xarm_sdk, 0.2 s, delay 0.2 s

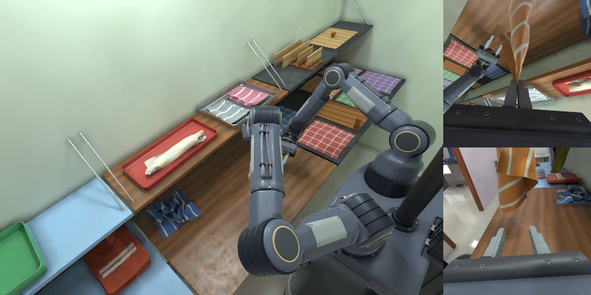R 465 -14 149, -17 92 -34, 98 18 0, 44. L 442 151 442, 42 -42 -81, 70 71 0, 2. Base. Camera 50 659 1013, 55 -48 -69, -72 -69 -10
right.set_servo_cartesian([465.4, -13.7, 149.2, -179.4, -69.9, 99.6])
right.set_gripper_position(342)
left.set_servo_cartesian([442.5, 150.7, 442.5, -179.9, 36.2, 135.4])
left.set_gripper_position(15)
base.move(0.0, 0.0, 0.0)

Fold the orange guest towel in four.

right.set_servo_cartesian([465.4, -13.8, 149.3, -179.4, -69.9, 99.6])
left.set_servo_cartesian([442.4, 150.6, 442.5, -179.8, 36.2, 135.4])
left.set_gripper_position(0)
base.move(0.0, 0.2, 0.0)
